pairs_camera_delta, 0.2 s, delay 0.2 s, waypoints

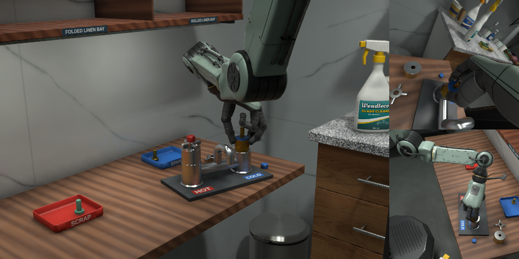R 134 23 1332, 1 96 28, 99 -5 14, 29, tips 20 31 148, 33 78 150, 7 79 149, -13 50 69. Camera 517, -1 -96 -29

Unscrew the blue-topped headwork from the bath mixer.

position x=+0 y=+1 z=-1 rotation rx=+0.1 ry=-18.9 rz=-5.8 grip=-14 thumb thumb_x=+4 thumb_y=+51 thumb_z=-24 index index_x=-6 index_y=-29 index_z=-12 middle middle_x=+0 middle_y=-25 middle_z=-12 ring ring_x=+0 ring_y=+0 ring_z=+1
